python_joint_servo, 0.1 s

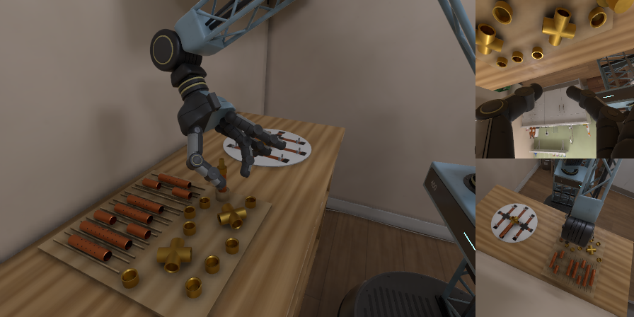R joints -24 38 -25 87 34 95 119, 643 188 157, -54 33 -78, -60 -80 8, 38, tips 0 -32 176, 30 124 157, 0 29 178, -30 123 158. Torso joints 327. Base. Camera 498 631 437, 25 -85 -47, -96 -29 1
arm.servo_j([-0.422, 0.667, -0.435, 1.516, 0.590, 1.654, 2.085])
arm.gripper.move(0.038)
arm.move_thumb(0.000, -0.032, 0.176)
arm.move_index(0.030, 0.124, 0.157)
arm.move_middle(0.000, 0.029, 0.178)
arm.move_ring(-0.030, 0.123, 0.158)
torso.move(0.327)
base.move(0.000, 0.000, 0.000)

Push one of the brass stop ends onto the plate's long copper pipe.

arm.servo_j([-0.442, 0.703, -0.397, 1.526, 0.674, 1.644, 2.141])
arm.move_ring(-0.030, 0.125, 0.157)
